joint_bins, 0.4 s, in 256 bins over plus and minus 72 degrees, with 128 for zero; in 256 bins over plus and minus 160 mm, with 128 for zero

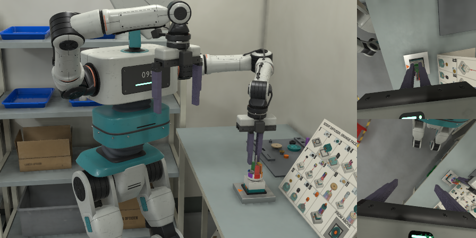R joints 133 22 -104 85 -51 97 -120, 431 -93 1166, 0 0 -100, 0 100 0, 128. L joints 98 54 -104 109 93 -83 23, 433 255 901, -1 1 -100, 51 86 0, 15. Torso joints 353. Base. Camera 1350 -830 1514, -74 60 -31, 62 78 1

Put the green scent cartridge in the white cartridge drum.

128 128 128 128 128 128 128 255 128 128 128 128 128 128 128 59 128 128 128 128
